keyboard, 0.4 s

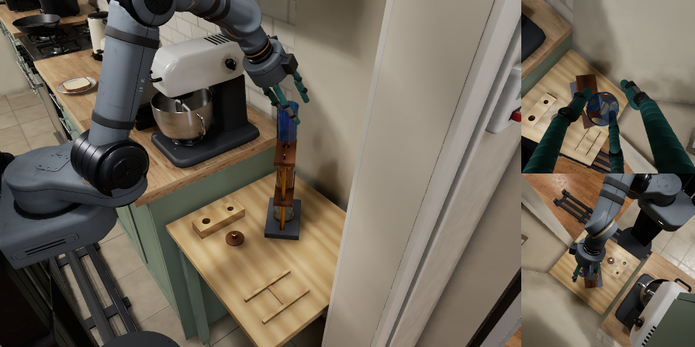R 84 475 876, 44 86 27, 74 -51 44, 67. Base. Camera 890, -1 62 78, 100 1 0

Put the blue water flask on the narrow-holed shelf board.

> f10 x9
